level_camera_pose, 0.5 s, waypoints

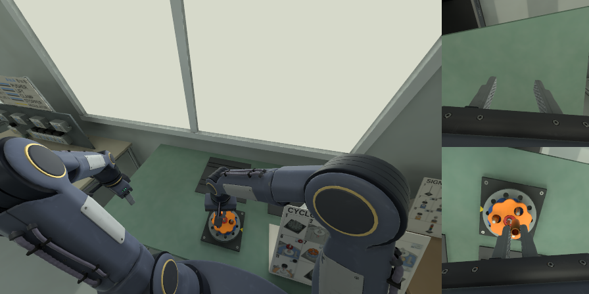R 0 596 275, 0 100 0, -100 0 -1, 15. L -404 580 337, 0 100 0, -87 0 49, 60. Base. Camera 762, 0 65 76, 100 0 0
R500649319500600500400500499015 L399645334500600500413500549060 B500500500

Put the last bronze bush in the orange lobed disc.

R498656318499600500400499499000
